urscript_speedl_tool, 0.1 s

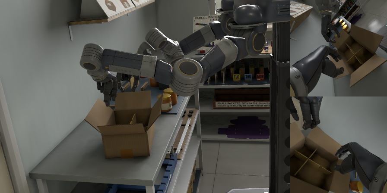R -121 444 1385, -11 99 -1, -99 -11 8, 28, tips 15 25 124, 24 68 126, 6 69 125, -10 40 66, -21 39 59. L -177 426 1212, -12 98 13, -24 9 -97, 28, tips 15 -25 124, 24 -68 125, 6 -68 126, -10 -40 67, -21 -39 60. Base. Camera 668, -4 33 94, 99 11 0

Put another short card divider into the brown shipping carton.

speedl(in_tool([-0.030, 0.004, -0.003, 0.00, 0.00, 0.00]), a=5) # right
rq_move(180) # right
set_thumb([0.000, 0.000, 0.000]) # right
set_index([0.000, 0.000, 0.000]) # right
set_middle([0.000, 0.000, 0.000]) # right
set_ring([0.000, 0.000, 0.000]) # right
set_little([0.000, 0.000, 0.000]) # right
speedl(in_tool([0.000, 0.000, 0.000, 0.00, 0.00, 0.00]), a=5) # left
rq_move(181) # left
set_thumb([0.000, 0.000, 0.000]) # left
set_index([0.000, 0.000, 0.000]) # left
set_middle([0.000, 0.000, 0.000]) # left
set_ring([0.000, 0.000, 0.000]) # left
set_little([0.000, 0.000, 0.000]) # left
set_base([0.000, 0.000, 0.00])
